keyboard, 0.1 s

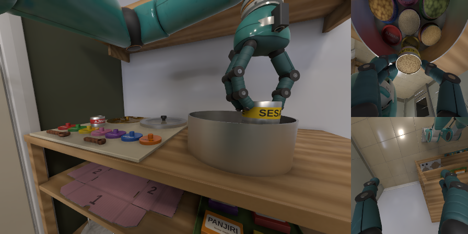R 388 -101 -170, 0 100 0, -82 -1 57, 126, tips 0 -75 146, 12 74 147, -12 74 147. L 150 3 207, 1 99 -15, 100 1 10, 46, tips 0 31 145, 12 -32 146, -12 -32 146. Base. Head 34 9. Camera 120, 0 15 99, 100 0 0

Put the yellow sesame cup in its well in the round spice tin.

L> f13 x15
